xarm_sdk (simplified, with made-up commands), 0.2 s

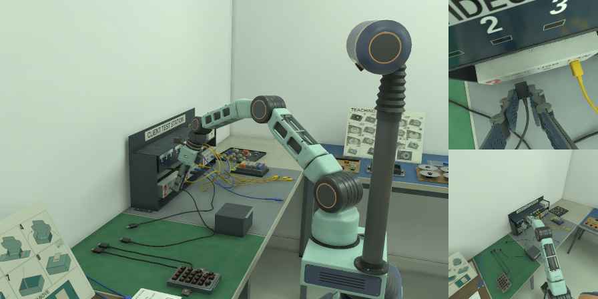R 686 -317 893, 37 0 -93, 0 -100 0, 20. Base. Camera -48 1264 1536, 31 -91 -27, -95 -33 2
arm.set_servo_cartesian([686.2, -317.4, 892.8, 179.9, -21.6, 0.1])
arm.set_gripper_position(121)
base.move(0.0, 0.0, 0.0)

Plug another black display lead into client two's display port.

arm.set_servo_cartesian([691.2, -317.9, 892.8, 179.9, -21.8, 0.1])
arm.set_gripper_position(0)
base.move(0.0, -0.1, 0.0)
